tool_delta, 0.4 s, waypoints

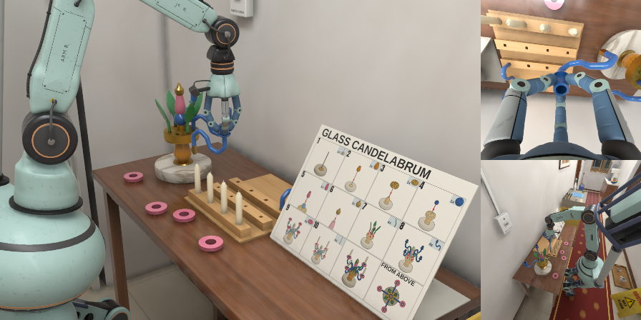R -49 456 1347, 0 100 0, -16 0 99, 18, tips 0 -16 146, 14 8 146, -16 9 146. Base. Camera 669, 0 38 93, 100 1 0

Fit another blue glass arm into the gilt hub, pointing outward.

R575516475498500564486t500518491i477486484m522486485 B500500500
